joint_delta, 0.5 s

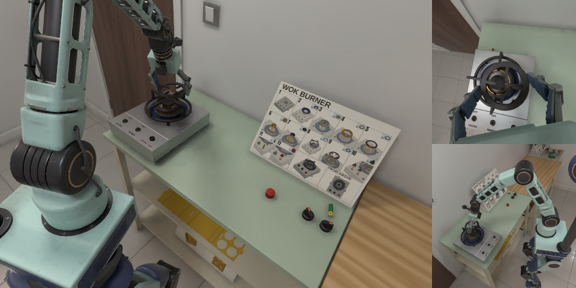R joints -6 26 -3 105 3 29 -3, 599 33 195, 35 2 -94, 6 -100 0, 115. Torso joints 376. Base. Camera -206 -373 739, 71 18 -68, 32 -95 7

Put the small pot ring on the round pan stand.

R479531506492498472517491 B500500500
